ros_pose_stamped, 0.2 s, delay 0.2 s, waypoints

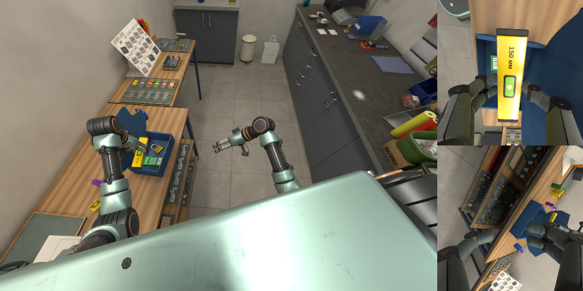R 450 -112 166, 16 70 -70, -35 70 62, 50, tips 0 -34 131, 12 33 132, -12 33 132. L 537 260 159, 15 -2 -99, 30 95 3, 34, tips 0 25 145, 12 -26 146, -12 -26 147. Base. Camera 119 -18 770, 50 -13 -86, -26 -97 0
right_pose: {position: {x: 0.4504, y: -0.1122, z: 0.1657}, orientation: {x: -0.134, y: 0.912, z: 0.362, w: 0.140}}
right_gripper: {position: 0.0495}
right_thumb: {thumb_x: 0.0000, thumb_y: -0.0337, thumb_z: 0.1313}
right_index: {index_x: 0.0115, index_y: 0.0328, index_z: 0.1323}
right_middle: {middle_x: -0.0115, middle_y: 0.0330, middle_z: 0.1320}
left_pose: {position: {x: 0.5372, y: 0.2599, z: 0.1589}, orientation: {x: 0.152, y: 0.986, z: 0.003, w: 0.074}}
left_gripper: {position: 0.0343}
left_thumb: {thumb_x: 0.0000, thumb_y: 0.0252, thumb_z: 0.1449}
left_index: {index_x: 0.0115, index_y: -0.0263, index_z: 0.1464}
left_middle: {middle_x: -0.0115, middle_y: -0.0261, middle_z: 0.1466}
base: {forward: 0.0000, left: 0.0000, turn_left: 0.000}

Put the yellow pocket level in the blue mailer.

right_pose: {position: {x: 0.4504, y: -0.1114, z: 0.1658}, orientation: {x: -0.133, y: 0.913, z: 0.359, w: 0.141}}
right_gripper: {position: 0.0496}
right_index: {index_x: 0.0115, index_y: 0.0331, index_z: 0.1324}
right_middle: {middle_x: -0.0115, middle_y: 0.0327, middle_z: 0.1325}
left_pose: {position: {x: 0.5653, y: 0.2415, z: 0.1261}, orientation: {x: 0.182, y: 0.983, z: -0.003, w: 0.025}}
left_gripper: {position: 0.0201}
left_thumb: {thumb_x: 0.0000, thumb_y: 0.0067, thumb_z: 0.1383}
left_index: {index_x: 0.0115, index_y: -0.0117, index_z: 0.1426}
left_middle: {middle_x: -0.0115, middle_y: -0.0111, middle_z: 0.1426}
base: {forward: 0.0001, left: 0.0000, turn_left: 0.000}
